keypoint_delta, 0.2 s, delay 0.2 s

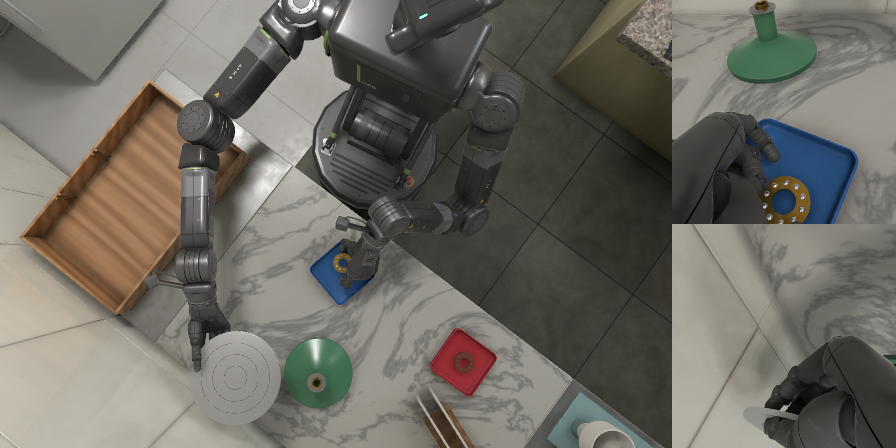R -299 933 -232, 1 -24 -97, 6 97 -24, 0, tips 16 37 124, 23 51 125, 2 53 125, -11 54 121, -26 52 109. L 5 1080 -17, -46 89 0, 1 0 100, 37, tips 15 -11 113, 15 -83 114, 6 -44 74, -10 -40 66, -21 -39 59. Base. Camera 1108, -1 100 8, 100 1 0

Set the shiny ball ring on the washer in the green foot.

R501499500499499500499499500t507532485i497484492m503488493r500496498l500498499 L501506499500499505500499496t500500500m500500500r500500500l500500500 B500500500
